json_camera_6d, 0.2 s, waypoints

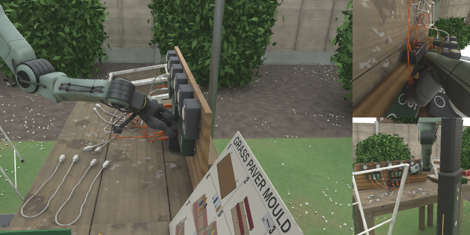R -4 57 1111, 78 59 20, -10 -20 98, 16, tips 22 31 129, 24 80 130, 8 53 81, -14 50 71. Base. Camera 613, 3 -92 -38
{"arm": {"position": [-0.004, 0.057, 1.111], "rotation": [-0.617, 0.782, 0.092, -0.103, -0.196, 0.975], "gripper": 0.016, "thumb": [0.022, 0.031, 0.129], "index": [0.024, 0.080, 0.130], "middle": [0.008, 0.053, 0.081], "ring": [-0.014, 0.050, 0.071]}, "base": [0.000, 0.000, 0.000]}

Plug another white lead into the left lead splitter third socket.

{"arm": {"position": [-0.004, 0.057, 1.111], "rotation": [-0.617, 0.782, 0.092, -0.103, -0.196, 0.975], "gripper": 0.016, "thumb": [0.022, 0.032, 0.129], "index": [0.023, 0.081, 0.130], "middle": [0.008, 0.053, 0.088], "ring": [-0.014, 0.048, 0.078]}, "base": [0.000, 0.000, 0.000]}
